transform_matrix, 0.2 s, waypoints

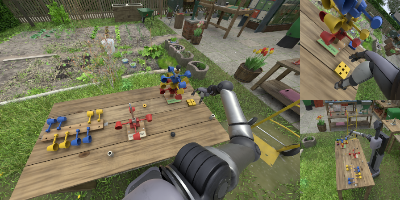R 326 -572 110, 2 21 -98, 94 -33 -5, 76, tips 12 -5 104, 20 84 105, 5 83 106, -8 34 56. Base. Head -33 50. Camera 114 -45 646, 54 -35 -77, -54 -84 0
matrix: 0.333 0.943 0.020 0.326 0.921 -0.330 0.205 -0.572 0.200 -0.050 -0.978 0.110; gripper: 0.076; thumb: 0.012 -0.005 0.104; index: 0.020 0.084 0.105; middle: 0.005 0.083 0.106; ring: -0.008 0.034 0.056
base: 0.000 0.000 0.000
head: -0.576 0.871

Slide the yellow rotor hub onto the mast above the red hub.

matrix: 0.387 0.919 0.079 0.348 0.898 -0.395 0.194 -0.611 0.210 -0.004 -0.978 0.086; thumb: 0.013 -0.005 0.104; middle: 0.005 0.084 0.106; ring: -0.009 0.034 0.055
head: -0.573 0.871
